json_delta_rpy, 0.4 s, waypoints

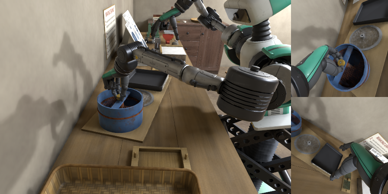R 474 -151 267, 0 0 -100, 100 0 0, 96, tips 15 -12 123, 24 105 124, 6 106 125, -10 40 67, -22 39 60. L 601 206 119, 0 1 -100, -72 69 0, 17, tips 13 -30 124, 24 -64 125, 6 -62 125, -10 -40 59, -21 -39 54. Base. Camera 391 866 486, 15 -87 -48, -98 -18 2

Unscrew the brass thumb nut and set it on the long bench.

{"right": {"position": {"x": 0.0, "y": -0.2, "z": 0.0}, "rotation": {"roll": 0.0, "pitch": -0.1, "yaw": 0.0}, "thumb": {"thumb_x": -0.1, "thumb_y": 0.3, "thumb_z": 0.1}, "index": {"index_x": -0.6, "index_y": 0.3, "index_z": -0.1}, "middle": {"middle_x": -0.1, "middle_y": 0.0, "middle_z": 0.0}, "ring": {"ring_x": 0.0, "ring_y": 0.1, "ring_z": -0.2}, "little": {"little_x": 0.8, "little_y": -0.4, "little_z": -0.4}}, "left": {"position": {"x": -1.4, "y": -1.2, "z": 1.1}, "rotation": {"roll": -0.3, "pitch": -0.2, "yaw": 45.1}, "grip": 0.03, "thumb": {"thumb_x": 3.4, "thumb_y": -15.1, "thumb_z": -4.4}, "index": {"index_x": -1.3, "index_y": 7.6, "index_z": -2.3}, "middle": {"middle_x": -0.3, "middle_y": 6.6, "middle_z": -2.6}, "ring": {"ring_x": 0.0, "ring_y": -1.4, "ring_z": -2.3}, "little": {"little_x": -0.1, "little_y": -1.4, "little_z": -1.7}}}
